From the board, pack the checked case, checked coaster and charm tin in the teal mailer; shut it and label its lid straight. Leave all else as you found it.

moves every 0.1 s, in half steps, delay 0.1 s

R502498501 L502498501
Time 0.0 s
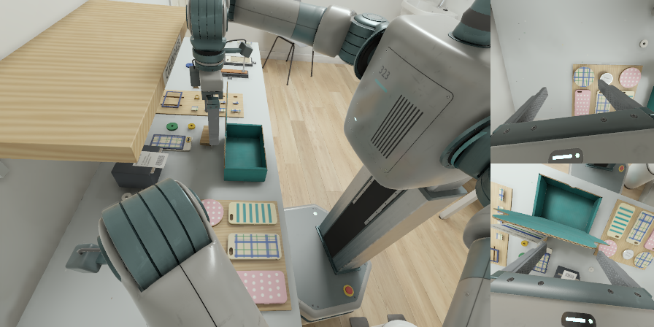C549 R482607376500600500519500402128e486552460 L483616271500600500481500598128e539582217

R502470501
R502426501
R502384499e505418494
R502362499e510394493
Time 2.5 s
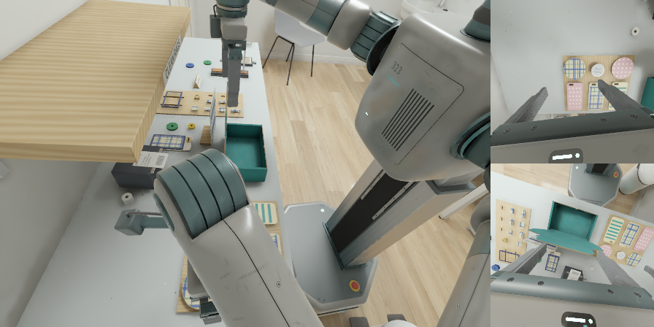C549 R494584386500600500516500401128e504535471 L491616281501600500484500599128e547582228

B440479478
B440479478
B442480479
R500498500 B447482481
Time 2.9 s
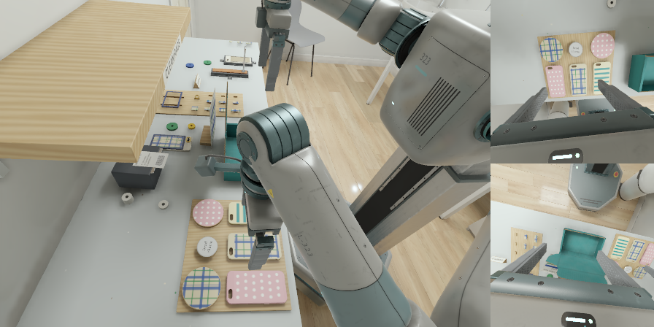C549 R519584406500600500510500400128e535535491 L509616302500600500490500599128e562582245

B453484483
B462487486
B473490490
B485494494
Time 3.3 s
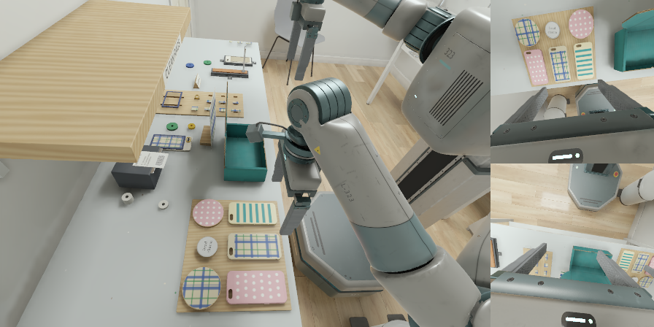C549 R544584425500600500504500400128e561535505 L529615321500600500496500600128e575582259

hold
hold
hold
hold
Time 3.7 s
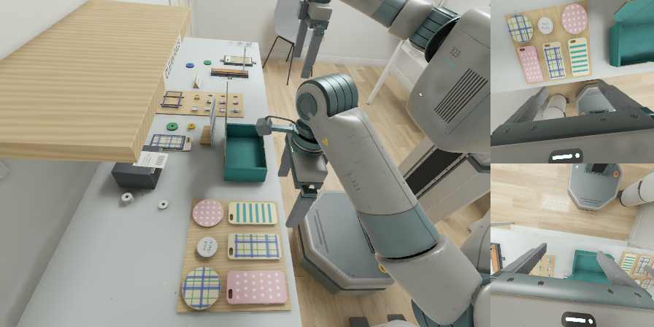C549 R547584428500600500503500400128e566535508 L531616324500600500497500600128e578582262

hold
hold
hold
hold
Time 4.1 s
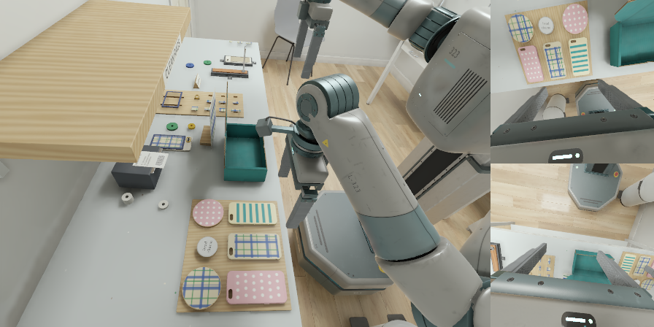C549 R548584427500600500503500400128e566535508 L531615324500600500497500600128e578582262

hold
hold
hold
L479526479500500500485e509484483
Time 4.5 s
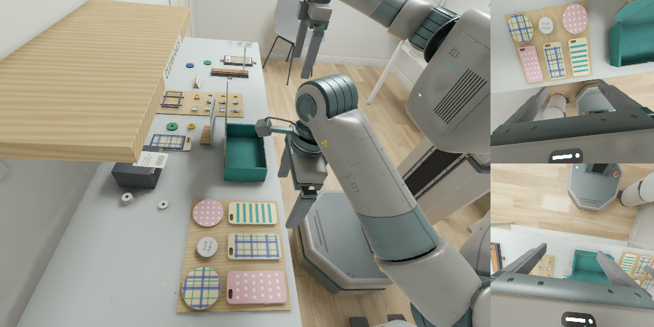C549 R548584427500600500503500400128e566535508 L531616324500600500497500600128e578582262

L456554457500500500472e516466470
L437578438e522458462
L431586431501500502491e520476471
L437590436e514502485
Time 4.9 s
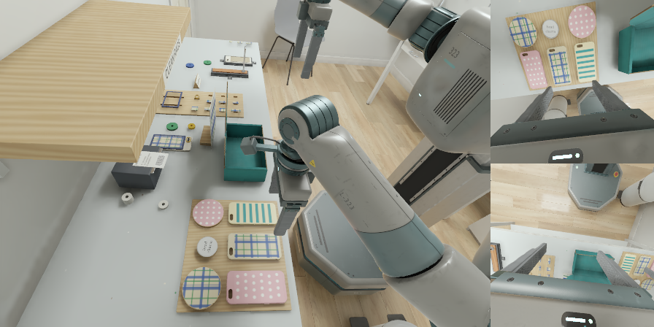C549 R548584427500600500503500400128e566535508 L524624317501600500497500600091e580578258

L448594445e510524497
L464596465e511536501
L482592481
L493568492
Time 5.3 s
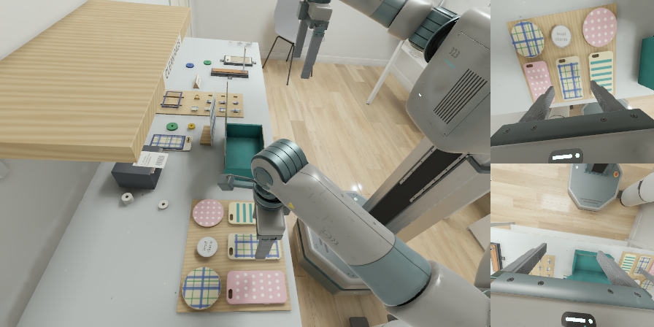C549 R548584427500600500503500400128e566535508 L516639309501600500497500600091e582580256

hold
hold
L501502502
hold
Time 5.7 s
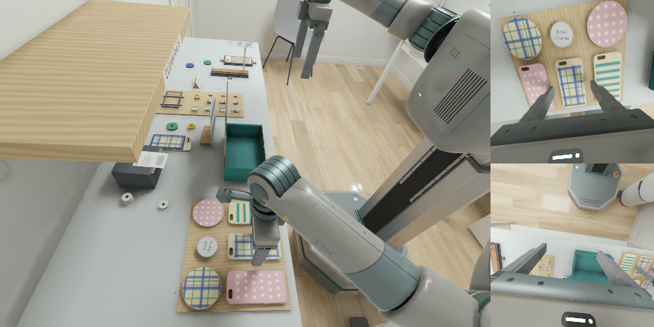C549 R548584427500600500503500400128e566535508 L516646308500600500497500600091e583583256

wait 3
L502496501
hold
hold
L504512501
L504528501
L504534501
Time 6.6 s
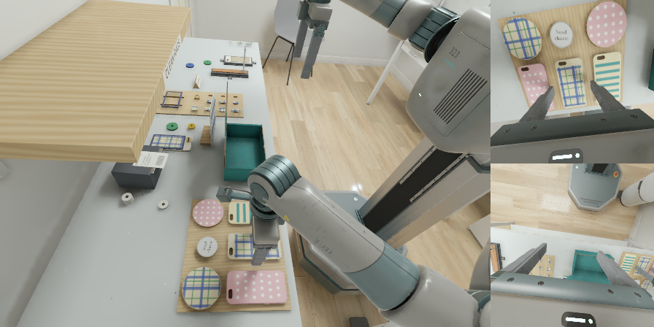C549 R548584427500600500503500400128e566535508 L516646309500600500497500600091e583584256

L502528501
L502518501
hold
hold
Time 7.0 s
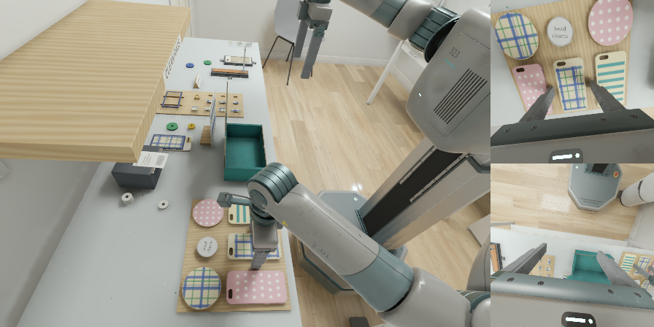C549 R548584427500600500503500400128e566535508 L516651309500600500497500600091e584586257

hold
L502498499500500500475
hold
hold
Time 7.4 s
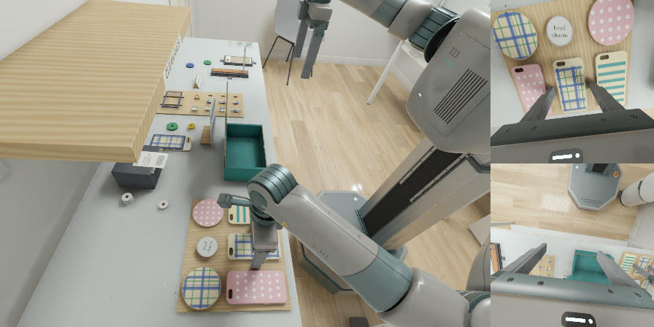C549 R548584427500600500503500400128e566535508 L516652309500600500497500600073e584586257

hold
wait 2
R488504508500516500491 L502462506500514500500
R472510513500532500481 L502428512500528500500
R462516518500544500500 L499418525500542500500
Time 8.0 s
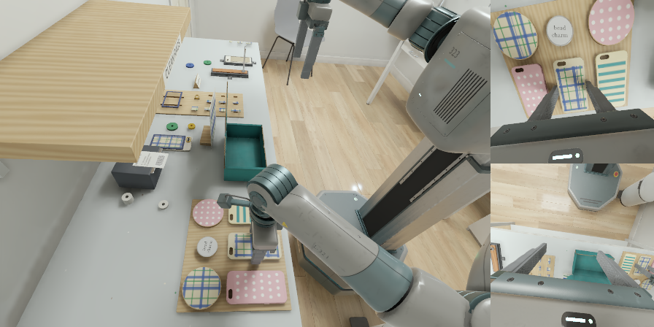C549 R548584427500600500503500400128e566535508 L516652309500600500497500600069e584586257

R456518522500548500491 L501434537500546500500
R454518522501550502500 L499456551500548500500
R454518522501552502491 L498470557500548500500
R454518522501552502500 L499480559500550500500
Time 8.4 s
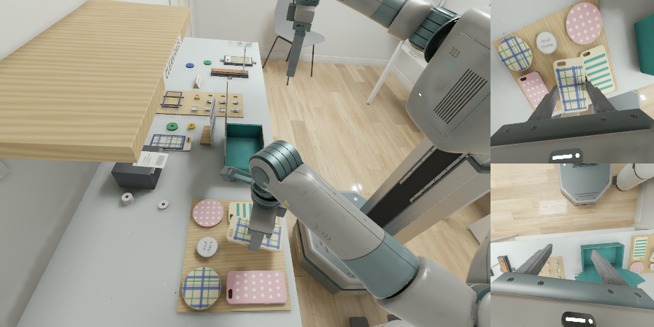C549 R541587430501600500476500403100e566537509 L516640314500600500522500598069e580581258

R454518522501552502491 L500484561500550500500
R456518522500552500500 L500484561500548500500e467490537
R456518520501550502490 L500484563500548500500e466488540
R456518520501550502500 L499484565500548500500
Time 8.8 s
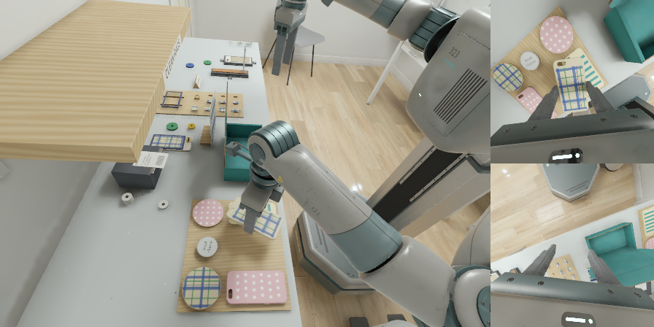C549 R533590434501600500450500414082e566538510 L515637323500600500548500588069e575580264

R456518520501550502491e497504497 L498484570501550502500
R454518520501552502500e497504497 L499486571501548502500
R454518520500552500491e497506497 L498486576500548500500
R454518520500552500500 L498488582500548500500
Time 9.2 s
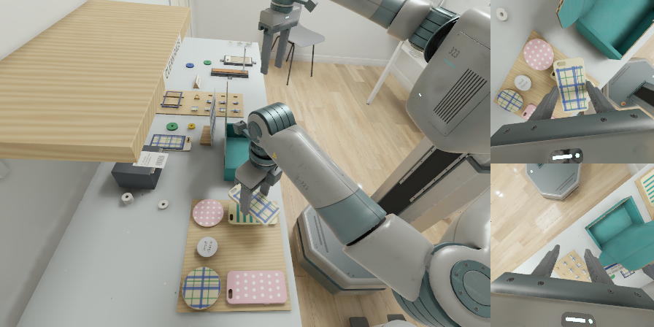C549 R526593437500600500428501431063e566539510 L514635334500600500569500572069e570578270

R454518522501550502491 L496488589500550500500
R456518522501550502500 L495490600501550502500
R456518520501550502490 L496492612501548502500
R456518520501552502500 L496494625501546502500
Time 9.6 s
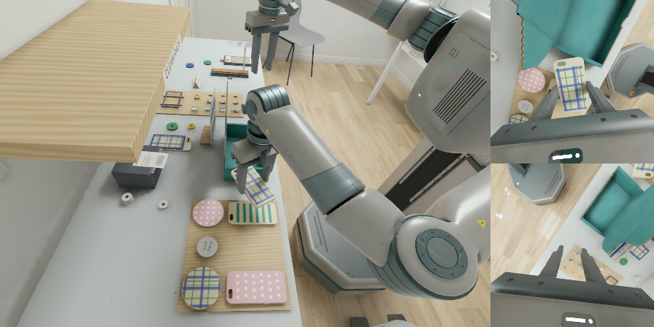C549 R518596440501600500411501454045e566540509 L513634347500600500586500551069e564577280

R456518520501552502491 L492496632500544500500
R454518520501552502500 L492498638500544500500e457488620
R458516519501548502500 L492498640500542500500
R471512513501534502500 L492498640501542502500
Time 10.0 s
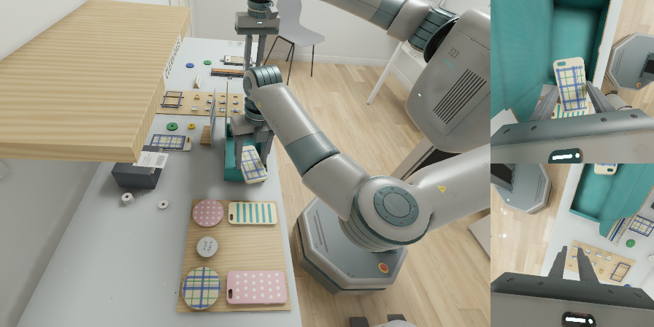C549 R511599443501600500402501478026e565542508 L512633365500600500595500530069e557577297

L494498631502538501500
R494500502 L496498595502528501500
L499498552
hold
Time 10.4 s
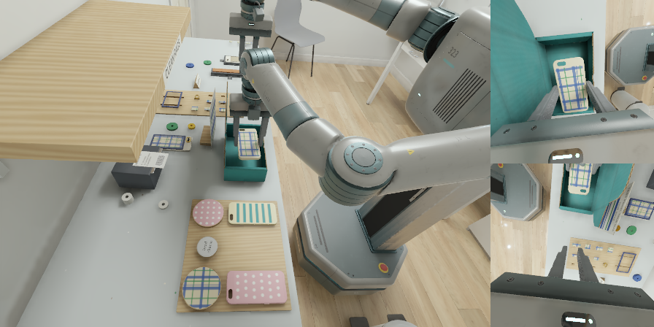C549 R506601445500600501400500496026e564542507 L510633389501600500600499507069e552575315

R503496495500500500500 L501498504501502502500
hold
hold
hold
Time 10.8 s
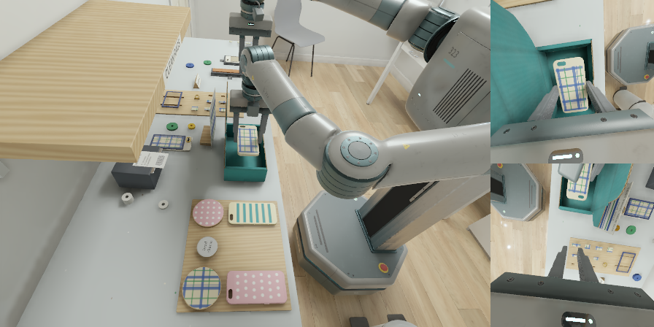C549 R506601445500600501400500496026e564542507 L510633391500600500600500504069e552575317

hold
L503498495
hold
hold
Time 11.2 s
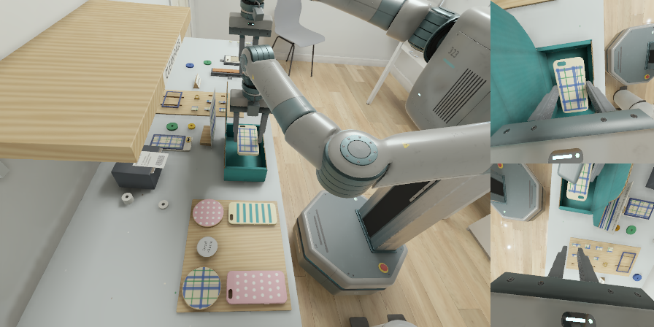C549 R506601445500600500400500496026e564542507 L510634392500600500600500504069e552575317

hold
hold
L503530497
L501562496
L500590494
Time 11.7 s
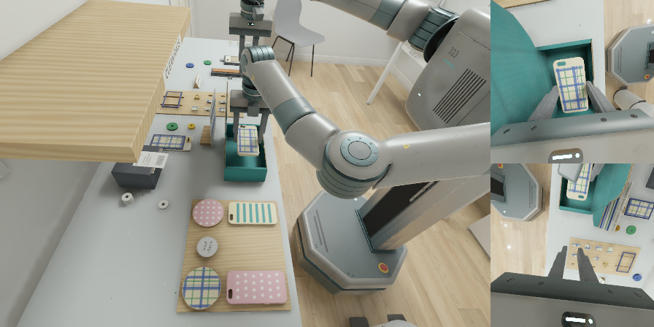C549 R506601445500600500400500496026e564542507 L510634391500600500600500504069e552575317

L500594494
L501578496
R503496497 L503554497500502500500
L502528499
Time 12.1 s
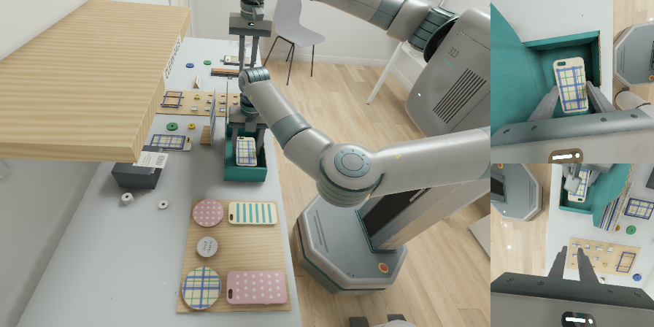C549 R506601445500600500400500496026e564542507 L510647391500600500600500504069e554583317

hold
hold
hold
hold
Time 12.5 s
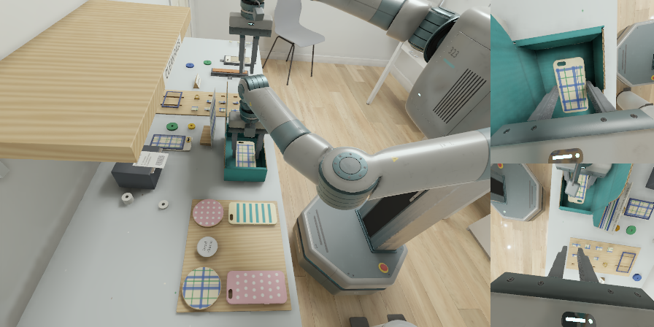C549 R506601445500600500400500496026e564542507 L510652391500600500600500503069e554585318

L501498498500500500510
L503498497500500500508
hold
hold
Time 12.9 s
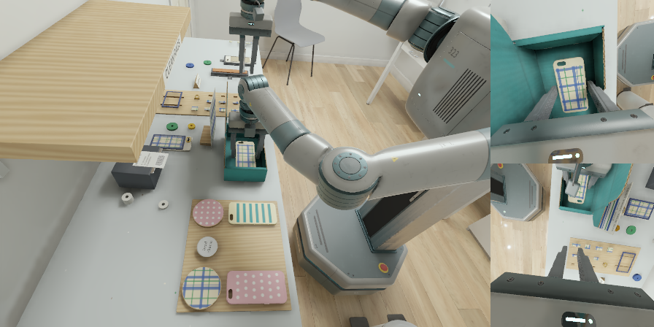C549 R506601445500600500400500496026e564542507 L510652391500600500600500503077e554585318

L502490499
L502452499
L503408497500498500503e488448495
L508384477500494500500
L510388451500488500508
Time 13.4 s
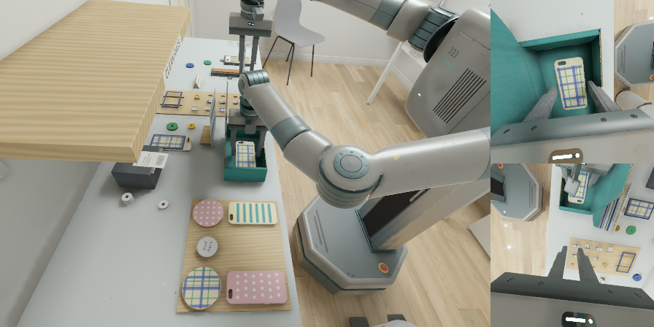C549 R506601445500600500400500496026e564542507 L510647391500600500600500503080e553582317

L512424410500478500500
L511460379500470500508
L511486359500466500500
R501498498 L513498352499464498506
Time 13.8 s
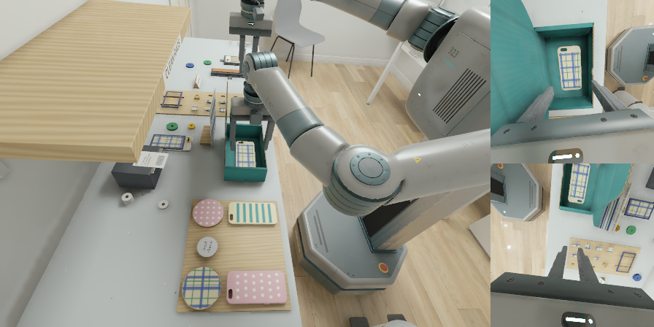C549 R506601445500600500400500496026e564542507 L511633380499600500599501513096e554576306

L509504351499462498500e545508380
L503508351499462498503e547504387
L490510350500462500500e548504398
L476514353500462500500e546502411
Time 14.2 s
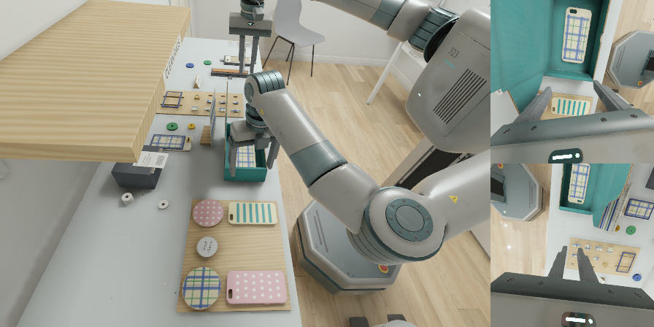C549 R506601445500600500400500496026e564542507 L512633356500600500594500533105e561577287

L463518357500464500500e541500427
L453520360500464500500
L445522362500464500500
L442524363498464501500
